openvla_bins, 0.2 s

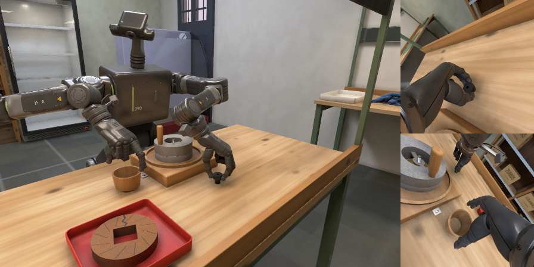R -223 88 728, -1 95 31, 95 11 -30, 96, tips 15 -11 123, 24 105 125, 6 106 126, -10 41 66, -21 39 60. L 56 131 773, -1 95 31, -99 -6 14, 24, tips 15 -26 124, 23 -65 126, 6 -66 125, -10 -40 65, -22 -39 58. Base. Camera 394, 1 -95 -31

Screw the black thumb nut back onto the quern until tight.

128 128 128 128 128 128 255 128 128 128 128 128 128 128 128 128 128 128 128 128 128 128 128 123 126 128 128 128 23 128 126 127 128 130 127 128 131 127 128 128 127 128 127 127 128 128 128
